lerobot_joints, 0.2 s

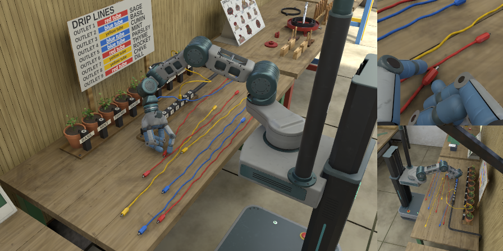R joints 31 -46 65 72 -63 53 51, 481 208 12, -52 41 -75, 85 33 -41, 16, tips 0 -41 157, -17 0 122, 0 -5 145, 23 0 94. Torso joints 551. Base. Camera -228 1054 916, 46 -68 -58, -83 -55 -1
{"j1.pos": 30.7, "j2.pos": -46.3, "j3.pos": 64.8, "j4.pos": 71.7, "j5.pos": -62.7, "j6.pos": 52.8, "j7.pos": 51.1, "grip.pos": 10, "thumb_x.pos": 0.0, "thumb_y.pos": -40.6, "thumb_z.pos": 157.4, "index_x.pos": -17.4, "index_y.pos": 0.0, "index_z.pos": 122.5, "middle_x.pos": 0.0, "middle_y.pos": -5.1, "middle_z.pos": 144.7, "ring_x.pos": 22.7, "ring_y.pos": 0.0, "ring_z.pos": 93.9, "t1.pos": 550.9, "forward.pos": 0.0, "left.pos": 0.0, "turn_left.pos": 0.0}

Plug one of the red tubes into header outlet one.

{"j1.pos": 29.7, "j2.pos": -45.4, "j3.pos": 66.3, "j4.pos": 70.6, "j5.pos": -62.1, "j6.pos": 52.6, "j7.pos": 50.3, "grip.pos": 9, "thumb_x.pos": 0.0, "thumb_y.pos": -40.6, "thumb_z.pos": 157.5, "index_x.pos": -23.5, "index_y.pos": 0.0, "index_z.pos": 112.7, "middle_x.pos": 0.0, "middle_y.pos": -7.6, "middle_z.pos": 143.5, "ring_x.pos": 23.6, "ring_y.pos": 0.0, "ring_z.pos": 98.4, "t1.pos": 550.9, "forward.pos": 0.0, "left.pos": 0.0, "turn_left.pos": 0.0}
